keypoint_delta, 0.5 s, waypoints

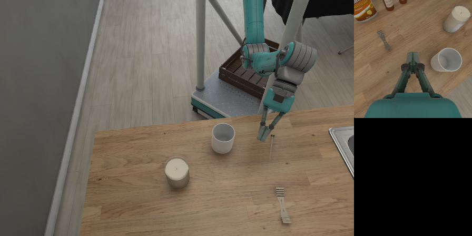R 200 604 364, -40 66 -63, -87 -5 49, 0. Camera 1645, -6 81 59, 100 8 0

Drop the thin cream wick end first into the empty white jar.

R509520482550533516504531533
